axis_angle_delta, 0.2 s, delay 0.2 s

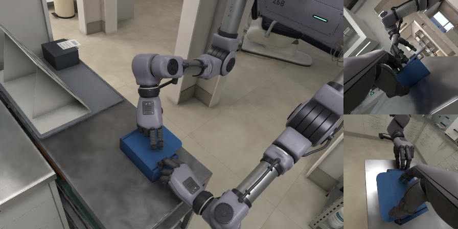R 424 -153 84, -22 1 -98, 67 73 -14, 82, tips 14 -2 124, 25 96 125, 5 94 125, -11 40 66, -27 38 59. L 487 -39 43, 1 -74 -68, 8 68 -73, 43, tips 15 -17 125, 23 -76 125, 5 -76 125, -11 -40 66, -27 -38 59. Base. Camera 858 199 697, -60 -43 -68, -68 72 15

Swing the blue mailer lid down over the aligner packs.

right position: -0.4 2.9 -0.4; rotation: 0.62 0.19 -0.76 9.3; gripper: 8.4; thumb: 0.0 0.0 0.0; index: 0.0 -0.1 0.0; middle: 0.0 0.4 0.0; ring: 0.0 0.0 0.0; little: 0.0 0.0 0.0
left position: -0.6 0.5 -1.5; rotation: 0.98 0.14 0.12 2.4; gripper: 2.9; thumb: 0.0 0.0 0.0; index: -0.2 2.6 -0.7; middle: 0.0 1.0 -0.2; ring: 0.0 0.0 0.0; little: 0.0 0.0 -0.1
base: 0.0 0.0 0.0
